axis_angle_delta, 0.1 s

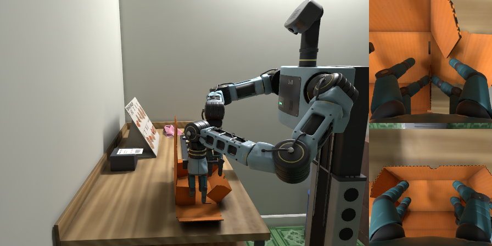R 413 57 91, 1 0 -100, -3 100 0, 83, tips 19 -49 131, 19 50 131, -19 50 131, -19 -50 131. L 484 177 45, 1 0 -100, -2 100 0, 64, tips 18 43 131, 19 -37 131, -19 -7 125, -19 7 127. Base. Camera 555 1059 490, -3 -98 -22, -100 4 -1

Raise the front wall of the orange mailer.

right position: -6.7 1.2 -0.4; rotation: -0.21 0.96 0.21 0.6; gripper: 7.4; thumb: 0.0 0.3 0.0; index: 0.0 -0.4 0.0; middle: 0.0 -0.4 0.0; ring: 0.0 0.4 0.0
left position: 0.0 0.1 -0.3; rotation: -0.02 1.00 0.02 0.4; gripper: 6.4; thumb: 0.0 0.0 0.0; index: 0.0 0.0 0.0; middle: 0.0 1.1 -0.6; ring: 0.0 -1.2 -0.6
base: 0.0 0.0 0.0
